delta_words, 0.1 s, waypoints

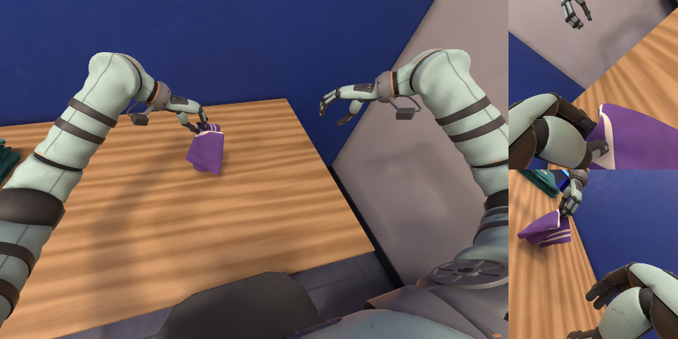R 223 299 407, -21 97 12, -85 -24 46, 38, tips 13 14 105, 18 65 105, 3 65 105. L -148 347 393, 9 100 4, -90 10 -42, 0, tips 15 -37 102, 17 -49 105, 3 -45 104. Base. Head -15 45. Camera 1339, 3 80 60, 100 -4 0

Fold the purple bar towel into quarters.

R right 0 close 1t500500500i500500500m500500500 L left 20 down 30 near 10 tipaway 0t501481490i500518492m501504498 B500500500 E501500
